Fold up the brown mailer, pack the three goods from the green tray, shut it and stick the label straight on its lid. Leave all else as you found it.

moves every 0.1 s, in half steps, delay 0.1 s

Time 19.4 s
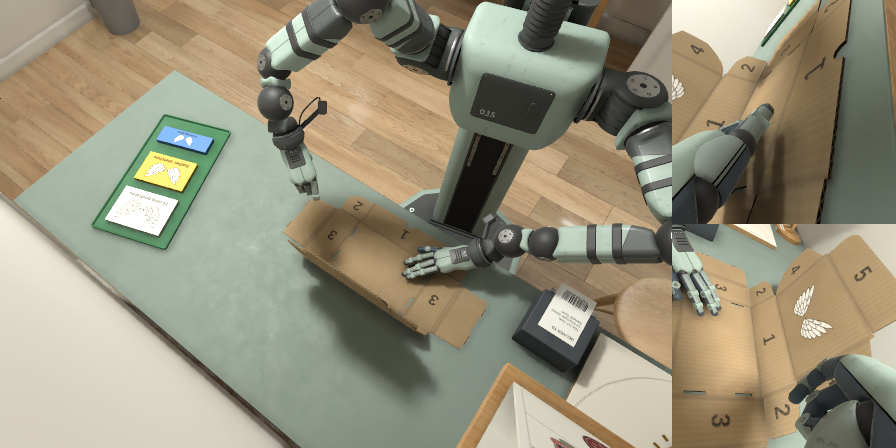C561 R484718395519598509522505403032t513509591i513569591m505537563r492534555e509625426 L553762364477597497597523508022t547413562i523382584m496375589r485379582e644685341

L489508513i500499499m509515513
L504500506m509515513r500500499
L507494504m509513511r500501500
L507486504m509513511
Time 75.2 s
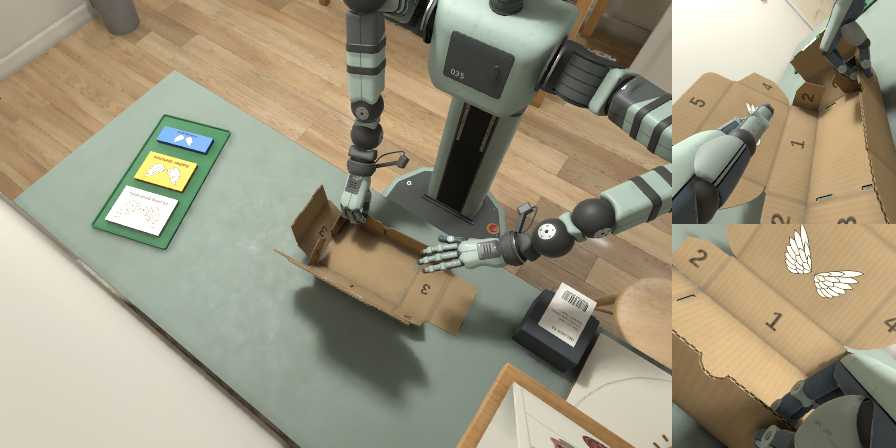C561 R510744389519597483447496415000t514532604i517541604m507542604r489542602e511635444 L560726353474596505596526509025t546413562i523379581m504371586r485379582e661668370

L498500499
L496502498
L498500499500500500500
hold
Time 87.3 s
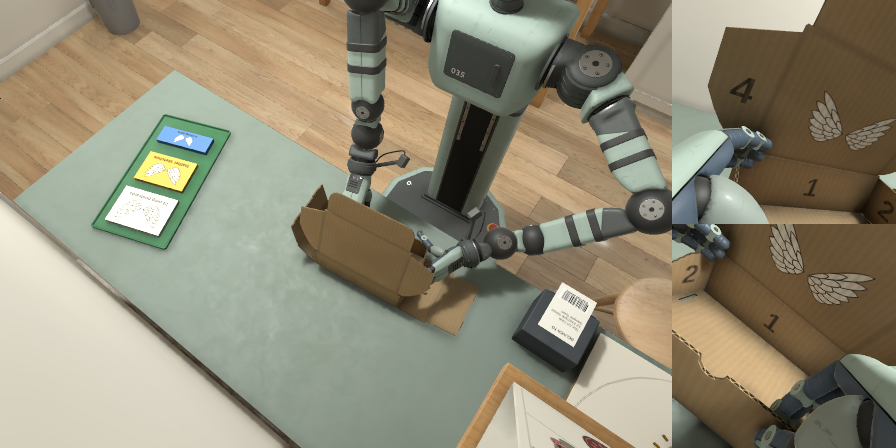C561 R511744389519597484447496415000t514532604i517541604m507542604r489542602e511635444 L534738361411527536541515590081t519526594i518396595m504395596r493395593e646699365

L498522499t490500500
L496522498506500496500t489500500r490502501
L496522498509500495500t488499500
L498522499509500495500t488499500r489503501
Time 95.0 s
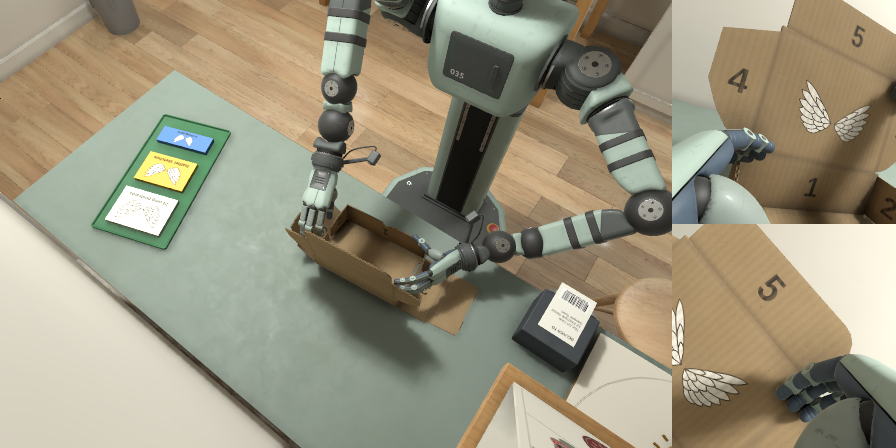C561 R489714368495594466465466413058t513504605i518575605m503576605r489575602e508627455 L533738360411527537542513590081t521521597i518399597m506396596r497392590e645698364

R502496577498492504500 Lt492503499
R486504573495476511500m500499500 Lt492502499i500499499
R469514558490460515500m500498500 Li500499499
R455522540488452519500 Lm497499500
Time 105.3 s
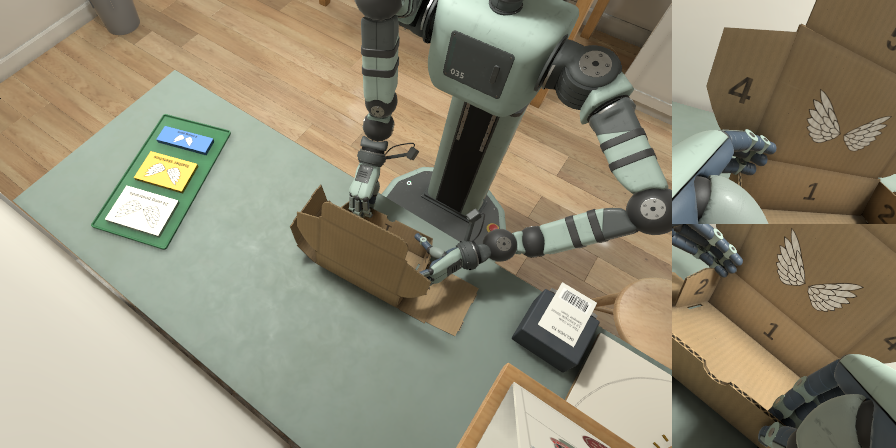C561 R514744393511595472448481417000t512537603i517546604m503548606r489548601e517635441 L533737360411527537542514590081t516524596i518400598m503399599r490399596e645697364

L504528502514500494500t498506498i500496497m500496497r479500496
L504526502520500492500t498509495i500492494m500492494r479499496
L504520500526498488500t497510493r478497494
Rm501486492r500497499 L505516498529498486500t499508492r477495493
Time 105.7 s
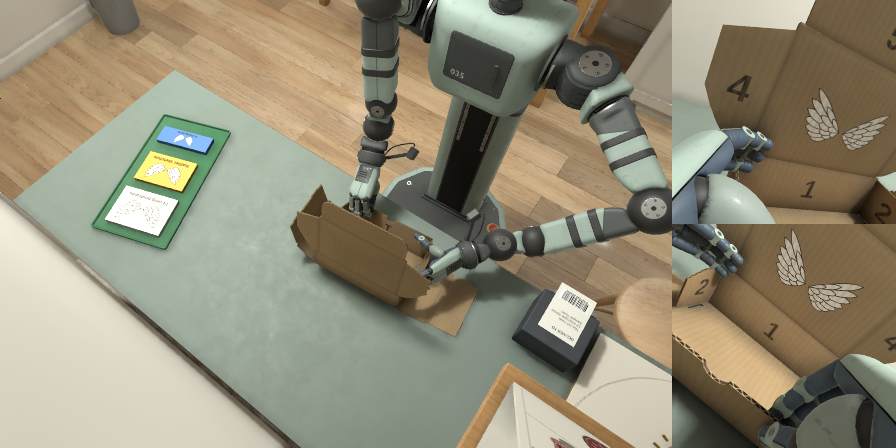C561 R514744393511595472448481417000t512537603i517546604m503548606r489548601e517635441 L533737361412527539543510590081t516524597i518395594m503394595r490397593e646697364

R496500500503500499500 L506516501529498486500t498505494i500498498r477495493
R494500495508500497500 L505516503525500490500t501502497r477497495
R493500492510502494500 L498496504514500498500t498500499r499499499
R492502494511502492500 L501494507507500499500r515500503
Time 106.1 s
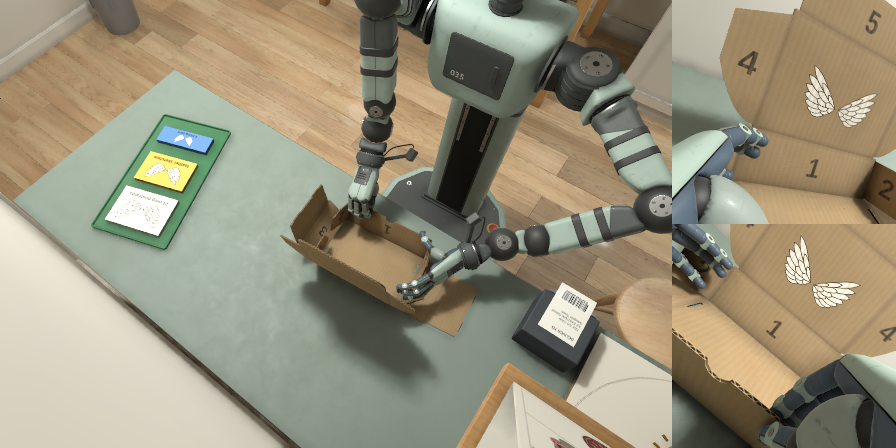C561 R514744392513596475448485416000t513537603i517546604m504547605r489548601e517634442 L534738360414528542542494590081t515530591i518392591m503391593r468391586e647694364

R492506494512500493500 Lr517501503
R491508491512500493500 L499500502
R491512491512500495500 Lr507501501
R492514494509500495500
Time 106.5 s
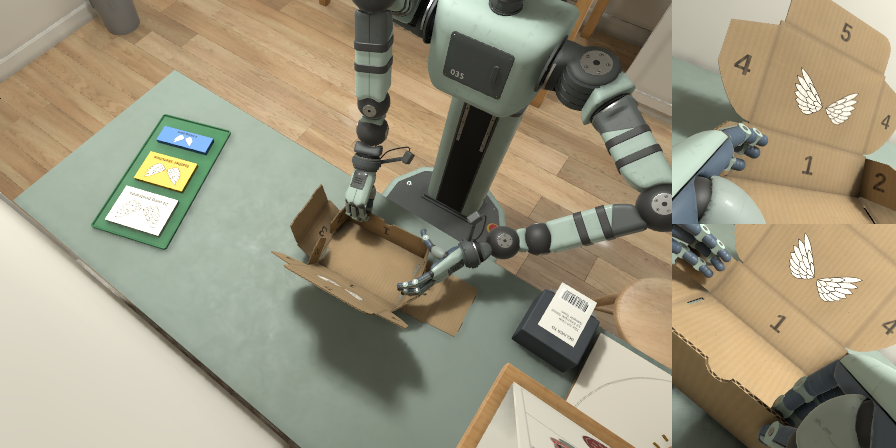C561 R513744391518597482447494415000t513537603i517546604m504547605r489548601e515633444 L534738361414527542542492590081t512530590i518392591m503391593r486391589e648693364

R495516497 Lr503500500
Rt504530481m500488494
Rt505531480m500489495r501497499
hold
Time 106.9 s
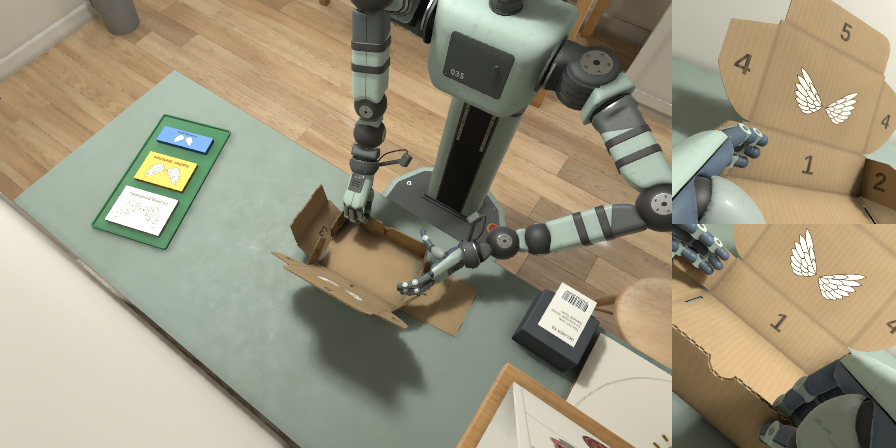C561 R512744389519597484447497415000t513537603i517546604m502546604r489547601e514633444 L534738361414527543542492590081t512530590i518392591m503391593r489391589e647693364

Li500501500m500501500
L499490502t500496503i500504503m500504503r500503503
L503476504t500493506i500507506m500508506r500507506
L524450496499500497500t500490508i500510508m500510508r500510507
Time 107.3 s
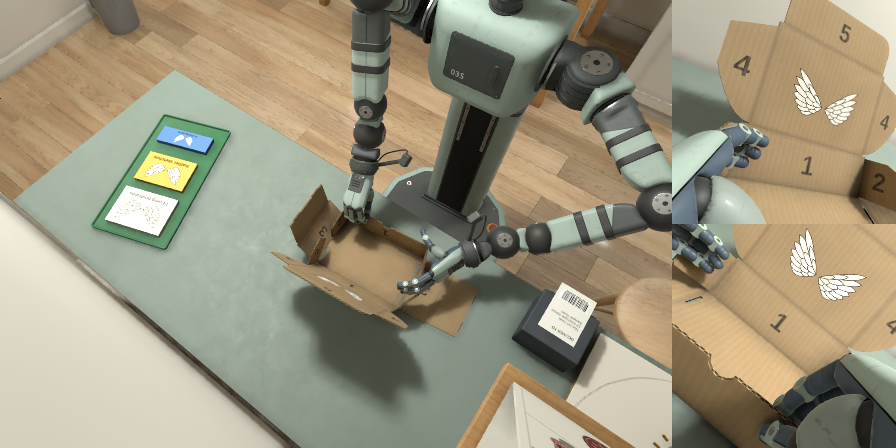C561 R512744389519597484447497415000t513537603i517546604m503547605r490547601e514633444 L535737361414527543542492590081t512528592i518394593m503394594r489393591e648693364

L553424484498502495500t500491507i500511508m500511508r500511507
L557430475492510485500t500493504i500512507m500511507r500511507
L538464472484520470500t500495503i500507504m500506503r500509506
L517490470478524458500t500495502i500506503m500505502r500504503
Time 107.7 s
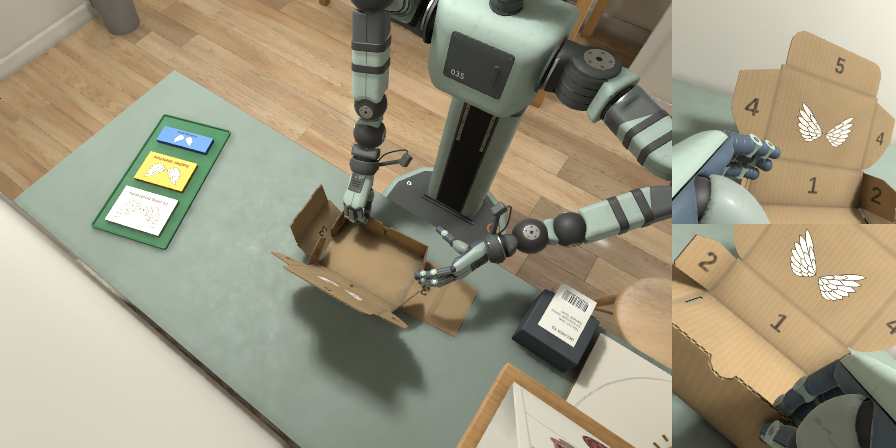C561 R512744389519597484447496415000t513537603i517546604m503547605r490547601e514633444 L545724357418536545546493589081t512518600i518407602m503407604r490406600e659684368

L506502470476526454500t500495503r500503501e477462488
L504506473476526454500t500493502m500502500
L505508476476526454500t500487504i499505501m500503500
L503508475476526454500t500496501i500502500m500501500
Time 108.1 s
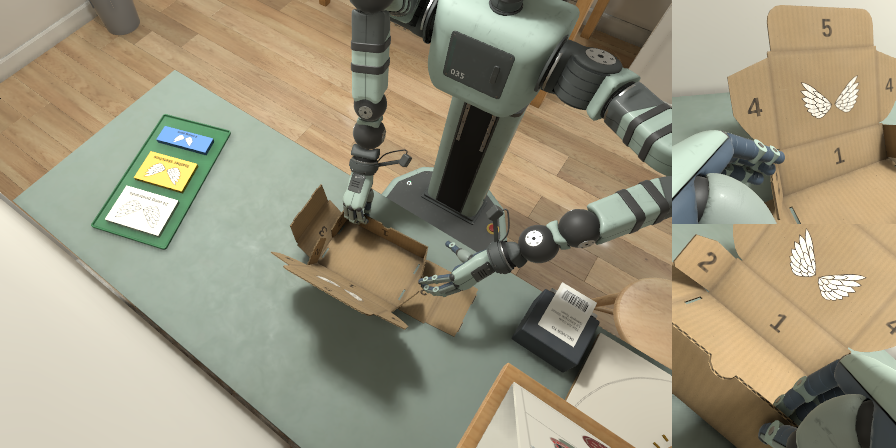C561 R512744389519597484447496415000t513537603i517546604m503547605r490547601e514633444 L548726351444567548559491580081t512511603i518411604m503410605r490410602e656675366

L503510475476526454500t500502500i500499500
L503510475476526454500
L503510477476526454500m500499500
L502506483481520466500
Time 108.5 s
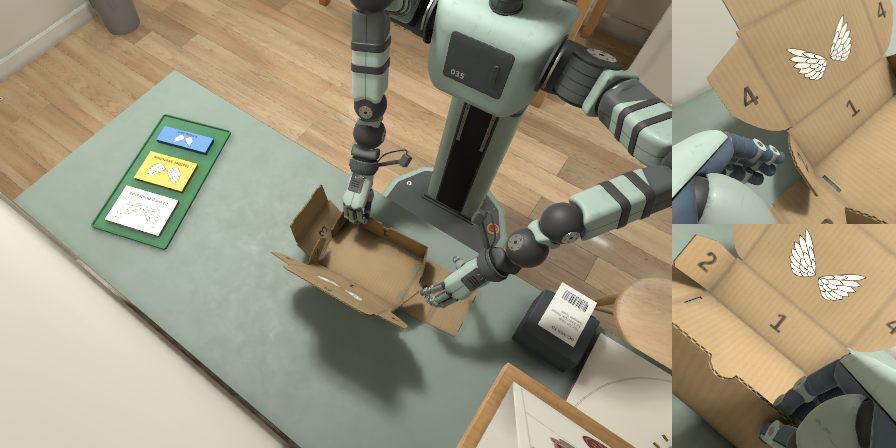C561 R512744389519597484447496415000t513538603i517546604m503547605r490547601e514633444 L550729345479589541570484570081t512510603i518411604m503411605r490410602e642664364

L499502493490510484500
L500500500
hold
hold
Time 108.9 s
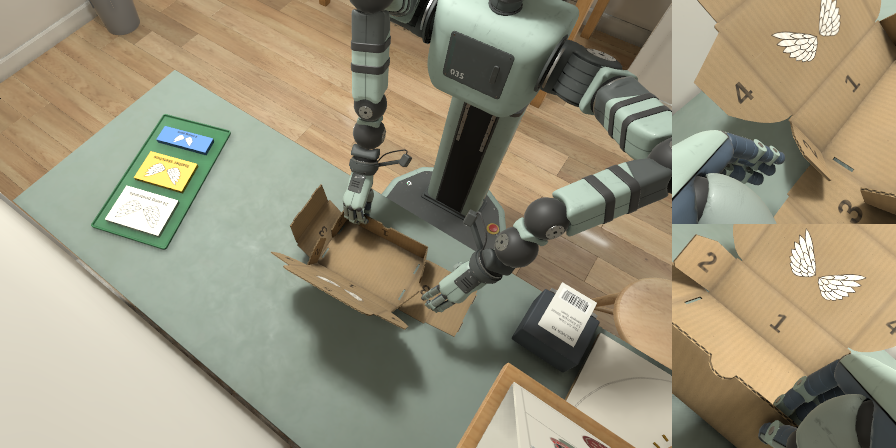C561 R512744389519597484447496415000t513538603i517547604m503547605r490547601e514633444 L551729343492593536573481566081t512511603i518411604m503410605r490410602e634659363

hold
hold
L496500503
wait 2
L498506504
L498536504
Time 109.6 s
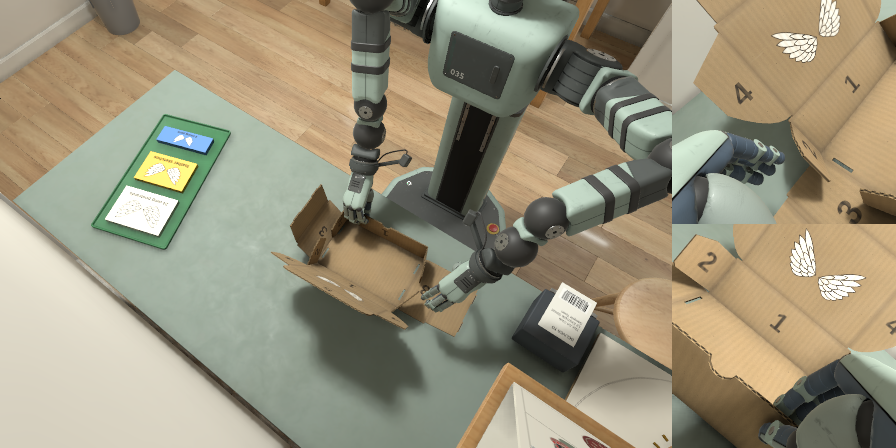C561 R512744389519597484447496415000t513538603i517547604m503547605r490547601e514633444 L550730343492593536573481566081t512511603i518411604m503410605r490410602e634659363

L497568505
L486574515
L471562526
L451540536e455524491
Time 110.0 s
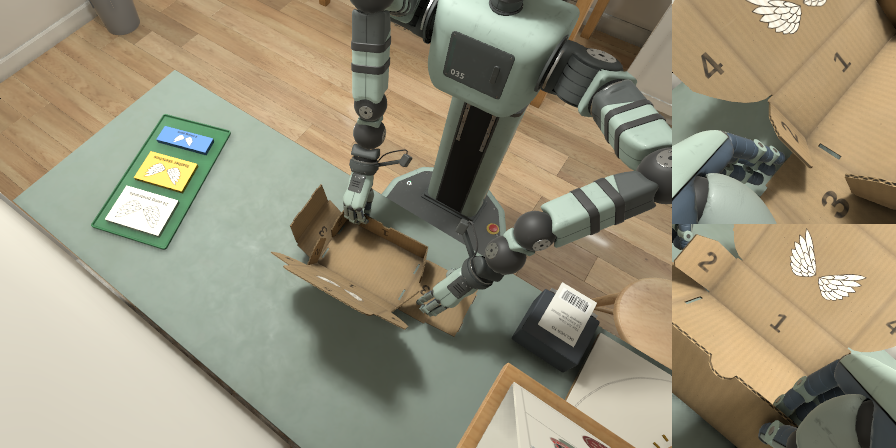C561 R512744389519597484447496415000t513538603i517546604m503547605r490547601e514633444 L549742345492593536573481566081t512511603i518411604m503410605r490410602e632664362

L433520541e443516494
L422512531
L424512518
L449508508
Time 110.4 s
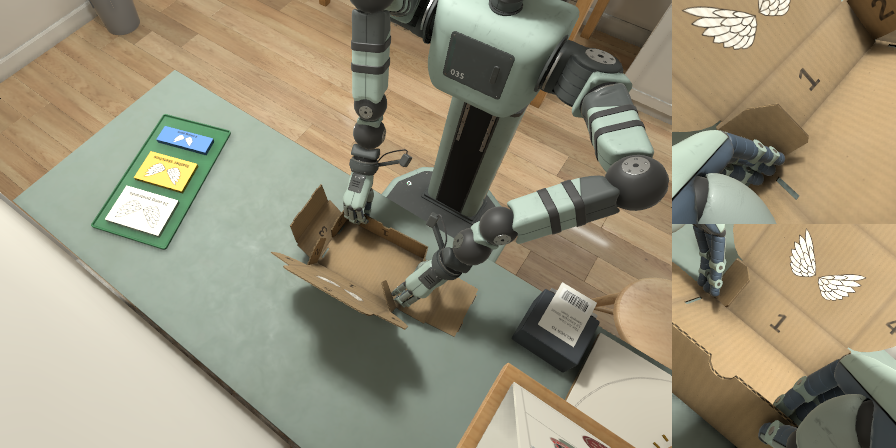C561 R512744389519597484447496415000t513538603i517546604m503547605r490547601e514633444 L535747352492593536573480566081t512511603i517412604m503410605r490410602e620667361

L483500503
L520494496t501499500i500499500
L545490491
L557488488t501500500
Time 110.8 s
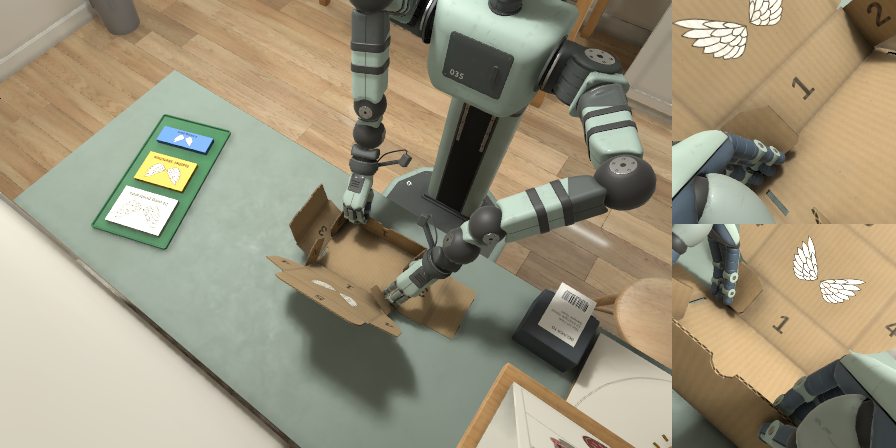C561 R512744389519597484447496415000t513538603i517547604m503547605r490547601e514633444 L534747352492593536573481566081t512510603i518411604m503410605r490410602e616668361

L555488487
L534492494
L510496498
hold
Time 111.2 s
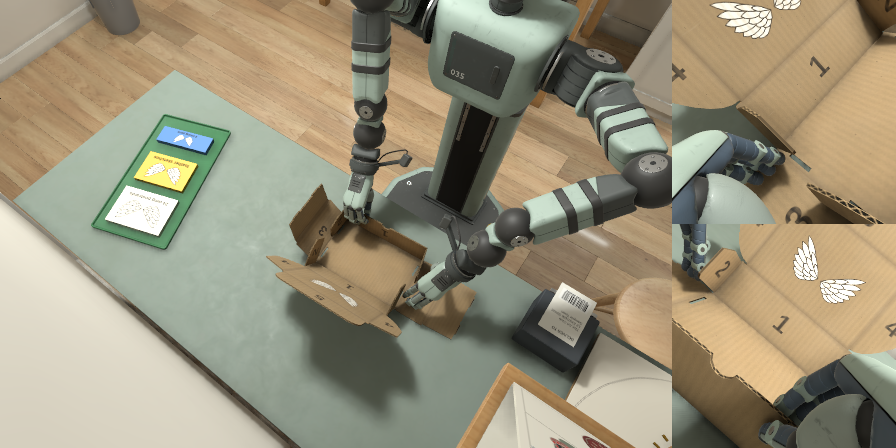C561 R512744389519597484447496415000t513538603i517547604m503547605r490547601e514633444 L543745350492593536573481566081t513510603i518412604m503410605r490410602e626666361

hold
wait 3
L500500500
hold
hold
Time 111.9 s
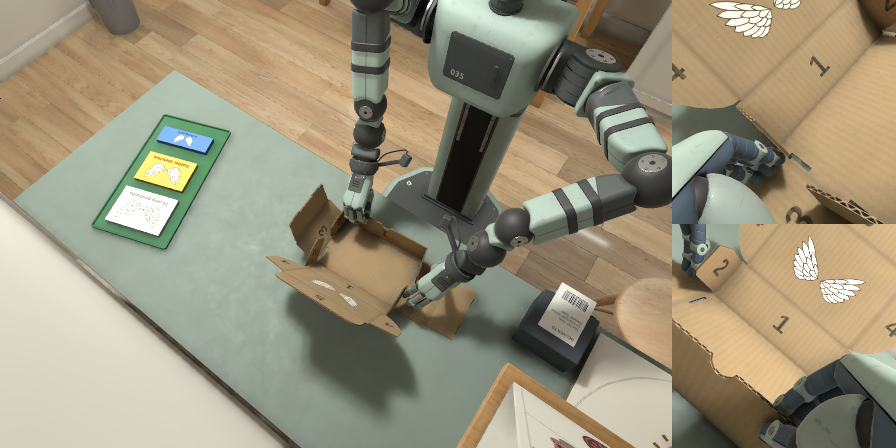C561 R512744389519597484447496415000t513538603i517547604m503547605r490547601e514633444 L543745350492593536573481566081t513510603i518412605m503410605r490410602e626666361

hold
L544486475501498503500t500501500r500499500
L580472455503496508500t500504498i500495497m500496498r500496498e587504509
L557466470508490524500t500508496i500492495m500492496r500492496e592520512
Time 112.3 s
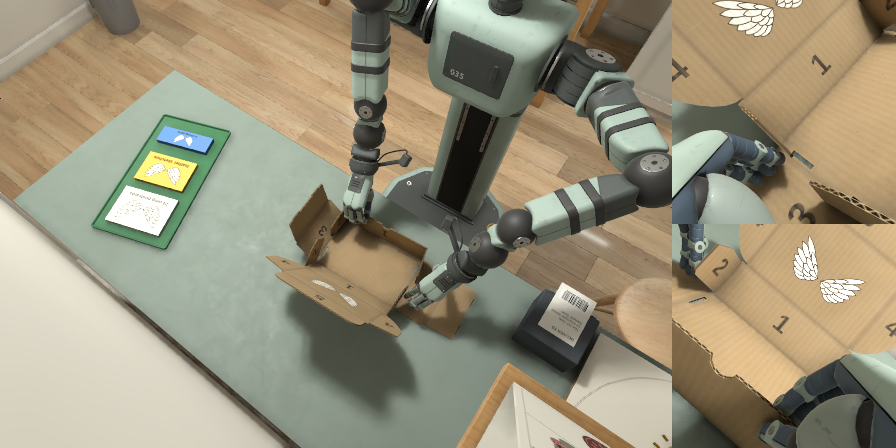C561 R512744389520597484447496415000t513538603i517547604m503547605r490547601e514633444 L546744348491593536572481566081t513511603i518412605m503410605r490410602e630666361

L506466501514482538500t499509495i500489494m500490494r500490494
L471466517519480547500t501510494i500490494m500489493r500490493
R499516506504500497500 L460466523518478549500t501508495i500491494r500492494
L460468523518478549500t500505496i500492494
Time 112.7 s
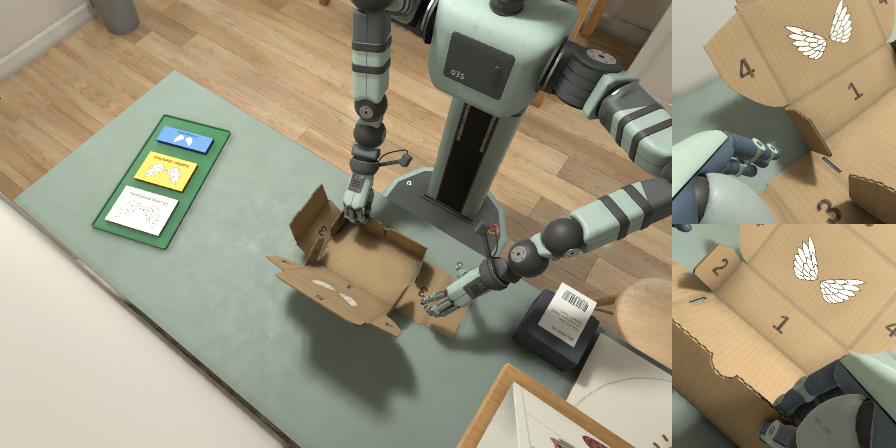C561 R512744389519597484447496415000t513538603i517547604m503547605r490547601e514633444 L550737346465583543568492573081t512520598i517405601m503400599r490400596e647671363

L462470523517478551500i500493494
L461472525517480551500
L458470526518480549500
L456470525518478549500
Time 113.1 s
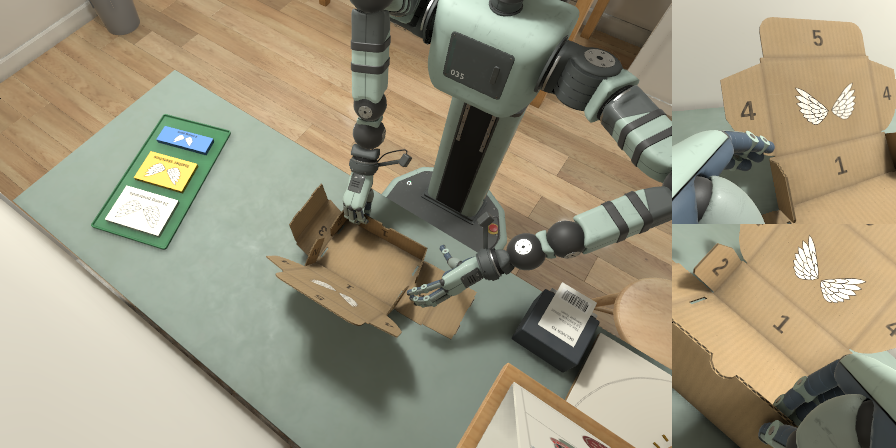C561 R512744389520597484447497415000t513538603i517547604m503547605r490547601e514633444 L541729351431557545557504582081t513525595i517398597m503396596r489395592e653680365

L458474526516480548500
L474484516510488529500
L490494506
hold
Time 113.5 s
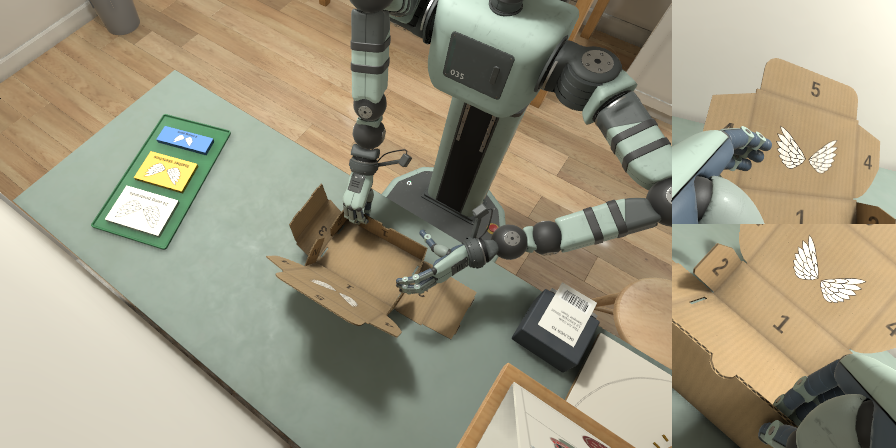C561 R512744389520597484447497415000t513538603i517547604m503547605r490547601e514633444 L533723355413528539543509590081t513525594i517396595m503396596r489395592e650688364

L499500502499500502500
hold
hold
L488516492506502496500
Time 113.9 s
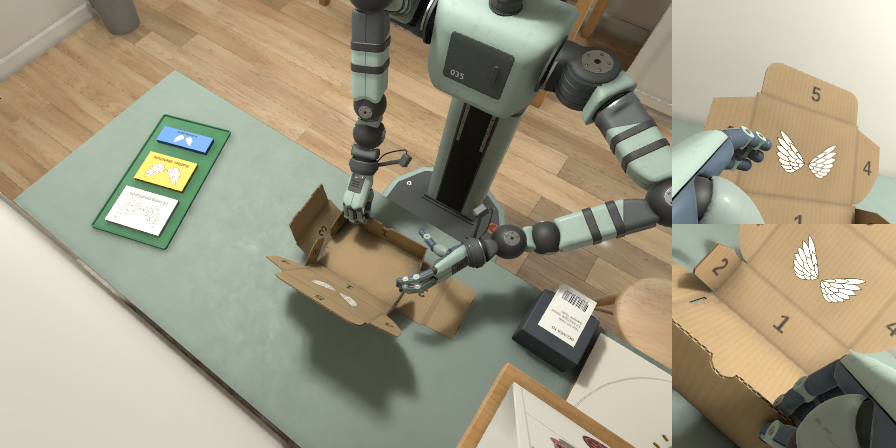C561 R512744389520597484447497415000t513538603i517547604m503547605r490547601e514633444 L533723355412527539543509590081t513525594i517396595m503396596r489395592e650689364

L481534484510502494500
L477544480512502495500
L478542482512504495500
L487536491
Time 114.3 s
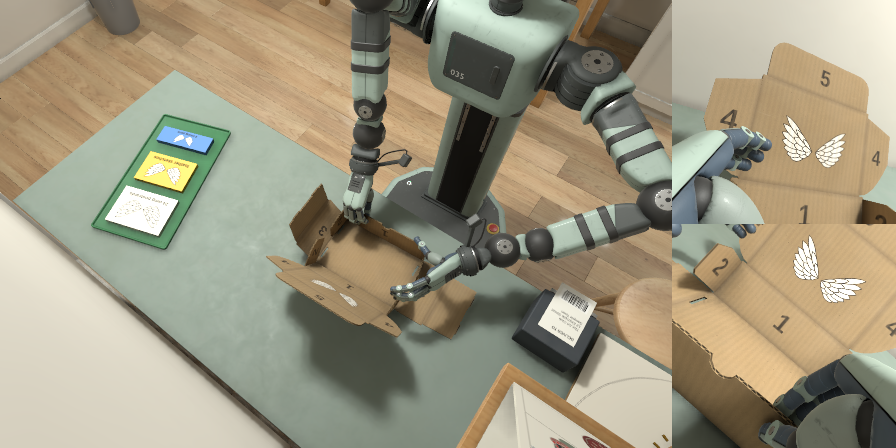C561 R512744389520597484447497415000t513538603i517547604m503547605r490547601e514633444 L530729352413527542544503590081t513525594i517396595m503396596r489395592e645690363

L496528498
L502516505e501516503
L505512509
R500516504 L508510515500500500500r497502502
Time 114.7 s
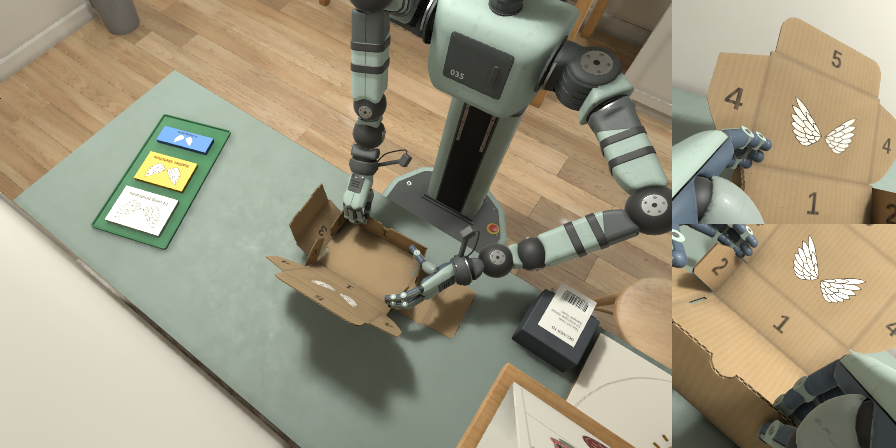C561 R512744389520597484447497415000t513538603i517547604m503547605r490547601e514633444 L528734351414527544545500589081t513525594i517396595m503396596r492394591e642693362

L511510519498500499500
L511510523498500499500
L511512523500500500500r496504503
R498516504 L511514523500500500500r495504503
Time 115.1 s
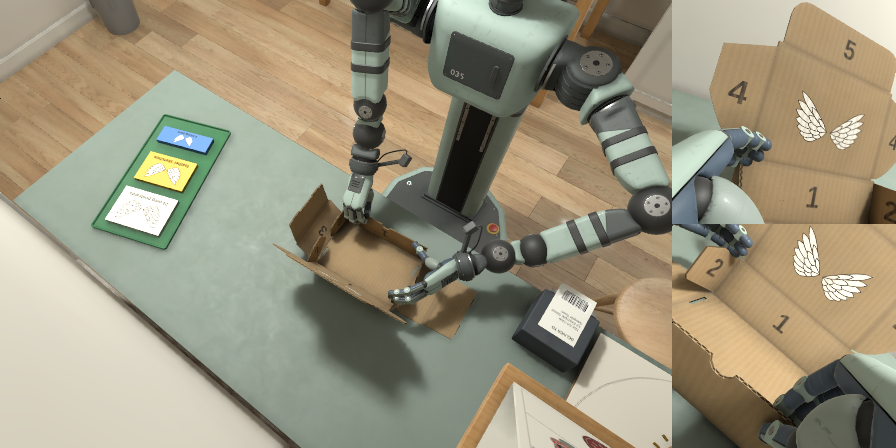C561 R512744389520597484447497415000t513538603i517547604m503547605r490547601e514633444 L530734354414527543545503589081t512525594i517396595m504395596r493393591e644694363

L512514521r495504503
L512516521r494504502
L509518518r494504502
L506522514501500498500r492503502
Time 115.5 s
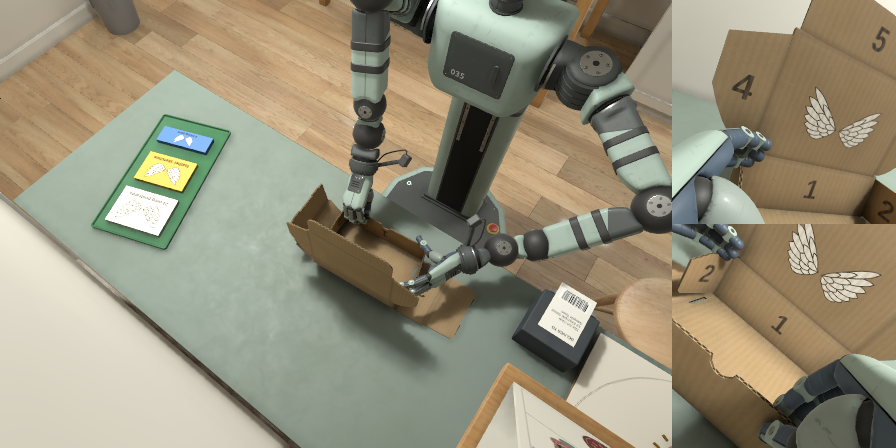C561 R512744389520597484447497415000t513538603i517547604m503547605r490547601e513634444 L533736358413527542545505589081t512526594i517396595m504396596r494395592e646695364

L505524512497500501500r491502501
L503526508493500501500r490501501
L502526505492500503500
Lr489500501
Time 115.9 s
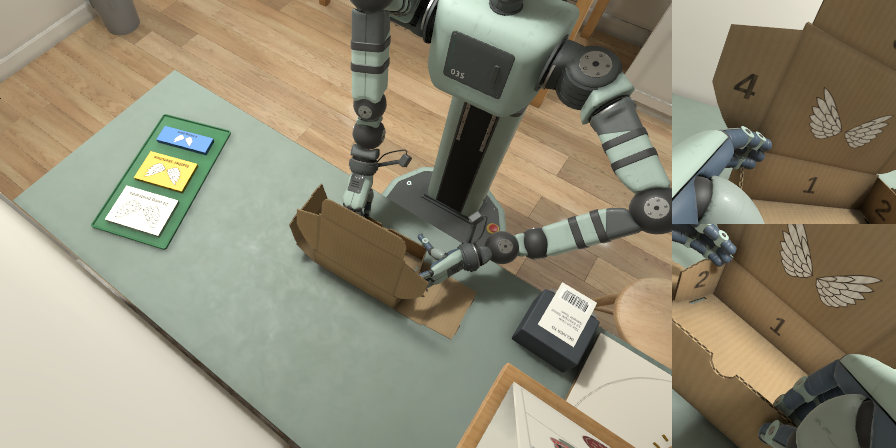C561 R512744389520597484447497415000t513538603i517547604m503547605r490547601e513634444 L534737360413527541545511589081t513525594i517396595m504396596r494397593e646697364

L501520503502500496500
L500520500t496500500
Lt495500500r489501500
Rt503524486i500486493m501491496r500498499
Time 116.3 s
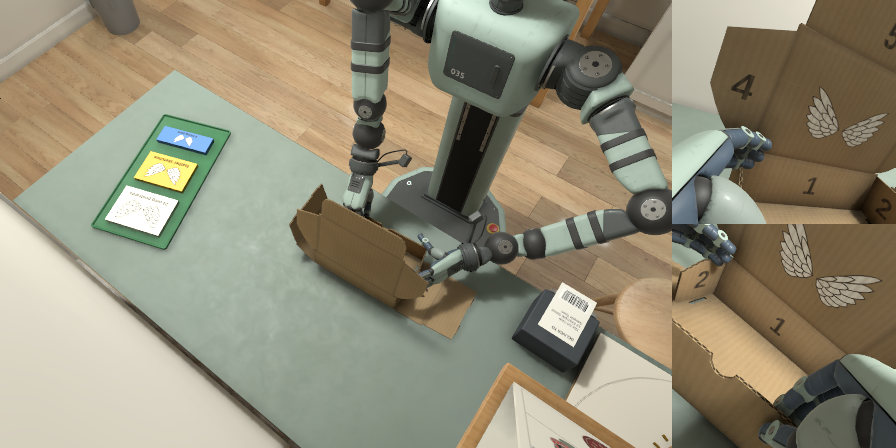C561 R512744389520597484447497415000t513538603i517547604m503547605r490547601e513634444 L534738361412527540545515588081t516526594i517396595m504396596r493396593e646698364

R500512504t501509497i500495499m501497499r500499500 Lt494500500r488501500
R500508504t500499500i499500500m500501500r500501500
R498504504i499500500 Lt493499500r487501501
R499500502i500500499r500501500
